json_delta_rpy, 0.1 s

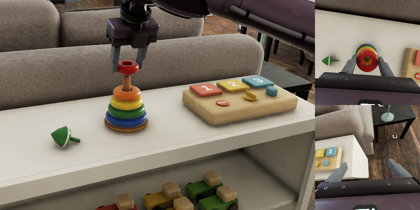R 422 -322 243, 67 10 -73, 2 -99 -13, 110. L 571 418 164, 31 2 -95, 5 -100 0, 56. Camera -239 738 462, 81 -41 -42, -43 -90 5

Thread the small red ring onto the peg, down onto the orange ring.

{"left": {"position": {"x": 0.1, "y": -0.7, "z": -6.6}, "grip": 0.42}}
